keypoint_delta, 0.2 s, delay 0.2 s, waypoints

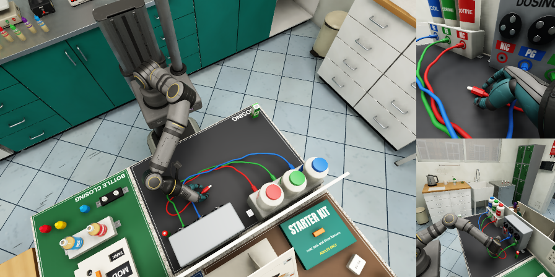R -73 886 214, 49 79 37, 62 -2 -78, 15, tips 13 20 104, 13 59 105, 5 36 62. Base. Camera 899, -6 89 45, 100 6 0

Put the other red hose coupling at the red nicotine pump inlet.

R500501500505499495496499506t500505500i500495500m500500500 B500500500
